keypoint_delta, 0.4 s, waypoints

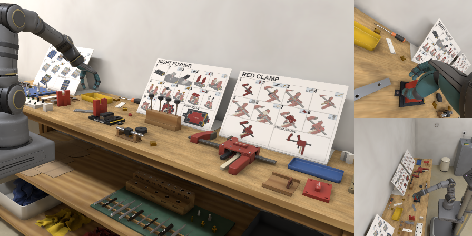R -384 288 1381, 0 100 0, 92 0 39, 34, tips 13 16 104, 20 62 106, 6 63 106. Base. Camera 422, 2 28 96, 100 -7 0

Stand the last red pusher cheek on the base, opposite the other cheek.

R452500535514501477489500525t500500500i500500500m500500500 B500500500
